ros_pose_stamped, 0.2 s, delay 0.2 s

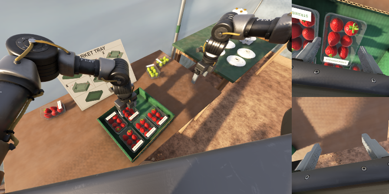R 549 -412 161, 0 0 -100, 42 -91 0, 91. L 466 25 65, 0 0 -100, 57 -82 0, 83. Base. Camera 122 -13 661, 57 -10 -82, -18 -98 0
right_pose: {position: {x: 0.5492, y: -0.4115, z: 0.1608}, orientation: {x: -0.976, y: -0.217, z: 0.001, w: 0.001}}
right_gripper: {position: 0.0909}
left_pose: {position: {x: 0.4660, y: 0.0253, z: 0.0654}, orientation: {x: 0.954, y: 0.298, z: -0.001, w: 0.001}}
left_gripper: {position: 0.0829}
base: {forward: 0.0000, left: 0.0000, turn_left: 0.000}

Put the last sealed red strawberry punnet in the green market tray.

right_pose: {position: {x: 0.5487, y: -0.4116, z: 0.1611}, orientation: {x: -0.976, y: -0.217, z: 0.000, w: 0.001}}
left_pose: {position: {x: 0.4672, y: 0.0725, z: 0.1355}, orientation: {x: 0.932, y: 0.361, z: 0.001, w: 0.002}}
left_gripper: {position: 0.0859}
base: {forward: -0.0001, left: 0.0000, turn_left: 0.000}
